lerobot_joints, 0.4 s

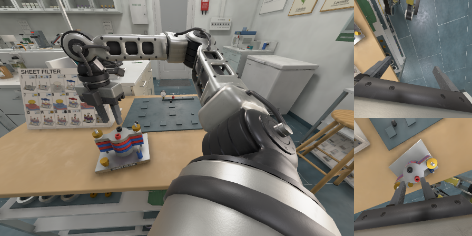R joints 121 55 -109 105 -71 92 119, 421 -254 974, 0 0 -100, -94 -33 0, 39. L joints 137 40 -100 82 124 -115 46, 407 223 1171, 0 0 -100, 0 100 0, 110. Torso joints 321. Base. Head -62 36. Camera 81 -77 1210, 38 -71 -59, -88 -47 0
{"right_j1.pos": 121.2, "right_j2.pos": 54.8, "right_j3.pos": -109.3, "right_j4.pos": 105.3, "right_j5.pos": -71.4, "right_j6.pos": 92.0, "right_j7.pos": 118.7, "right_grip.pos": 35, "left_j1.pos": 137.1, "left_j2.pos": 39.7, "left_j3.pos": -100.4, "left_j4.pos": 81.6, "left_j5.pos": 124.1, "left_j6.pos": -114.7, "left_j7.pos": 46.0, "left_grip.pos": 100, "t1.pos": 321.4, "forward.pos": 0.0, "left.pos": 0.0, "turn_left.pos": 0.0, "pan.pos": -62.0, "tilt.pos": 36.1}

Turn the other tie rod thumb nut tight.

{"right_j1.pos": 117.0, "right_j2.pos": 44.6, "right_j3.pos": -108.0, "right_j4.pos": 95.5, "right_j5.pos": -71.1, "right_j6.pos": 89.9, "right_j7.pos": 107.8, "right_grip.pos": 35, "left_j1.pos": 137.1, "left_j2.pos": 39.7, "left_j3.pos": -100.4, "left_j4.pos": 81.6, "left_j5.pos": 124.2, "left_j6.pos": -114.7, "left_j7.pos": 46.1, "left_grip.pos": 100, "t1.pos": 321.4, "forward.pos": 0.0, "left.pos": 0.0, "turn_left.pos": 0.0, "pan.pos": -62.0, "tilt.pos": 36.1}
